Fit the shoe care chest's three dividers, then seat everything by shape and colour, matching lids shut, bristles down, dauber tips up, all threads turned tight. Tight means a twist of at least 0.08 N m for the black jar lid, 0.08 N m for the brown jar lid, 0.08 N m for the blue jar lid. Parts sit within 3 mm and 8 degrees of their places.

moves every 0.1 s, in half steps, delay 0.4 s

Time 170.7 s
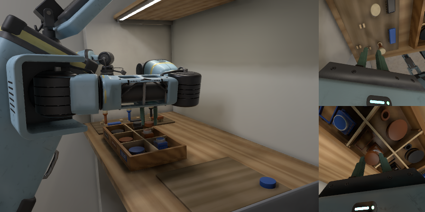C511 R487570498500600500401500512040e517523426 L432554575500600500497500400024e355507573

hold
hold
hold
hold
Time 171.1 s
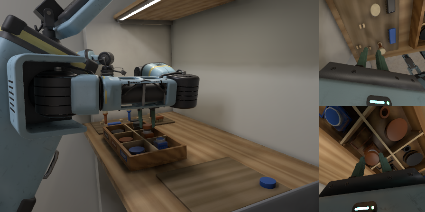C511 R485573499500600500400500508040e516525428 L432554575500600500497500400024e355507573

hold
hold
R500510500
R500518500
R500518500
R500512500
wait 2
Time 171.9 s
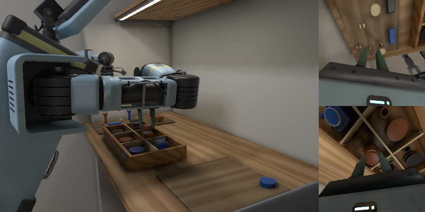C511 R485574499500600500400500508040e516526428 L432554575500600500497500400024e355507573

hold
R500500500500534500500
R500500500500568500500
R500500500500588500500e500502500
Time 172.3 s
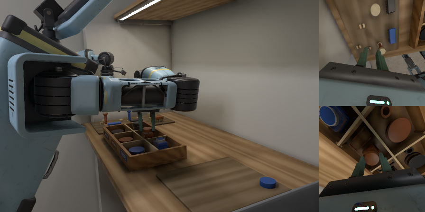C511 R485577499500600500400500508040e516527428 L432554575500600500497500400024e355507573

R500500500500598500500
R500500500500604500500
R500500500500606500500
R500500500500606500500e500502500
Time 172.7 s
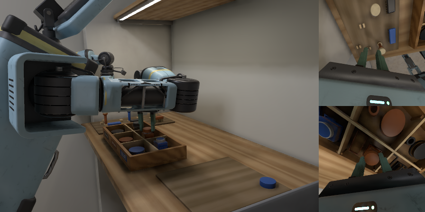C511 R485577499500600500408500540040e516528428 L432554575500600500497500400024e355507573

R500500500500604500500
R500500500499604498500
R500502500499606498500
R500500500500606500500e500502500
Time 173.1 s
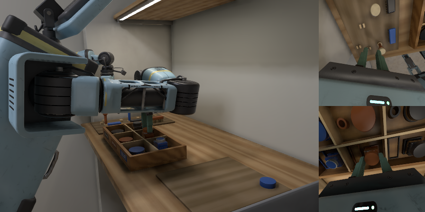C511 R485577499500600500463500593040e515529428 L432554575500600500497500400024e355507573

R502502499500604500500
R502502499500604500500
R500500500500606500500
R500500500500606500500
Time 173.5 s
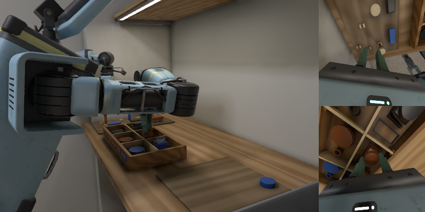C511 R485577499500600500541500591040e515531428 L432554575500600500497500400024e355507573

R500500500500606500500
R500500500500604500500e498506501
R500502500500604500500
R502502499500606500500e500500500
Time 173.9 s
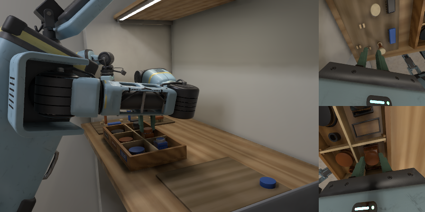C511 R485577499500600500594500535040e515532428 L432554575500600500497500400024e355508573

R499500498498606501500e504484499
R499500498498604501500
R499500498500604500500e500500500
R500502500500604500500
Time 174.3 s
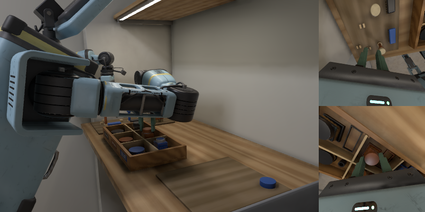C511 R485577499500600500591500458040e514535429 L432554575500600500497500400024e355507573

R500502500500606500500
R500500500500606500500
R500502500500604500500e498508501
R500502500500594500500
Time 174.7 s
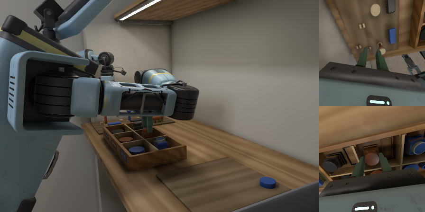C511 R485577499500600500534500406040e515533428 L432554575500600500497500400024e355507573

R500500500500578500500
R500500500500546500500
hold
R500500500500502500500
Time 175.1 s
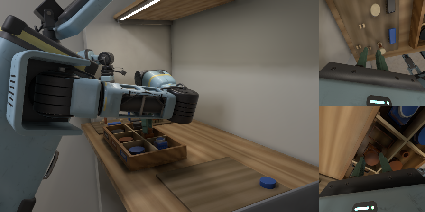C511 R485577499500600500466500406040e514536428 L432554575500600500497500400024e355507573

hold
R500500500500502500510
R500500500500502500508
hold
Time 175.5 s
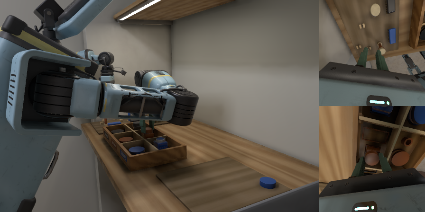C511 R485577499500600500434500425040e514537429 L432554575500600500497500400024e355507573

hold
R500500500500494500500
R500500500500464500500
R500500500500432500500
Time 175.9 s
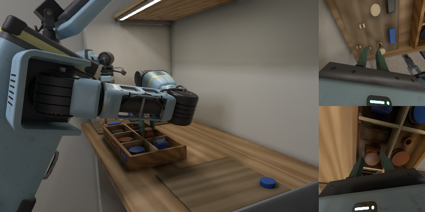C511 R485577499500600500433500425048e514537429 L432554575500600500497500400024e355507573

R500500500500408500500e504484499
R500500500500396500500
R500500500500392500500
R500502500498390501500
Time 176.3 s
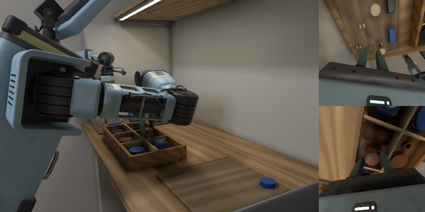C511 R485577499500600500449500414048e514537429 L432554575500600500497500400024e355507573

R500500500498390501500e503486501
R498500501500390500500
R500498500500390500500
R500500500500390500500
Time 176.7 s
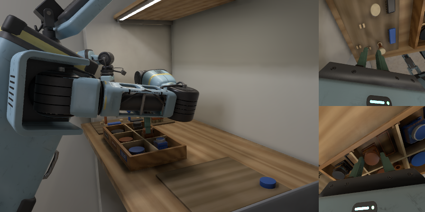C511 R485577499500600500524500403048e515534428 L432554575500600500497500400024e355507573

R500500500500390500500e502488499
R500500500500390500500
R500500500500390500500
R498500501500392500500
